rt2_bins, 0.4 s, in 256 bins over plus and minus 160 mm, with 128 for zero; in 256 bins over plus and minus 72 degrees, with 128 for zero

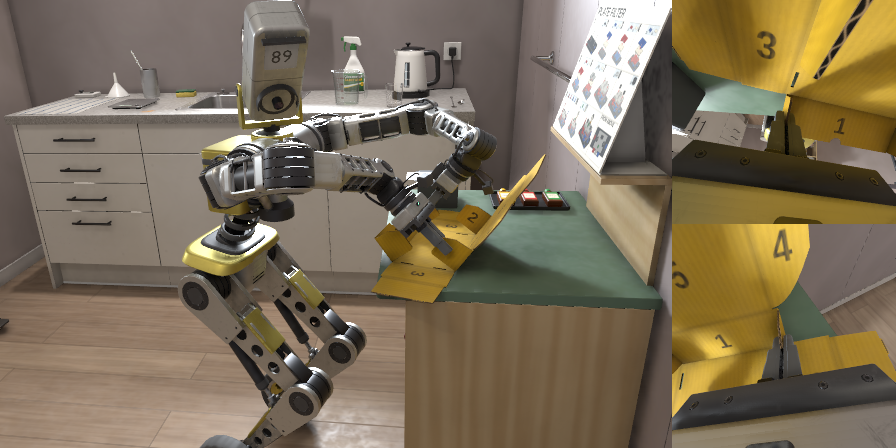R 501 -97 856, 74 1 -68, 0 -100 -1, 2. L 398 115 858, -58 -1 -81, 0 -100 0, 2. Base. Camera 757 -1172 1348, -40 84 -37, 91 41 -4

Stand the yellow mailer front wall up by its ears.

0 145 128 130 127 166 128 255 128 128 128 128 128 128 254 128 128 128
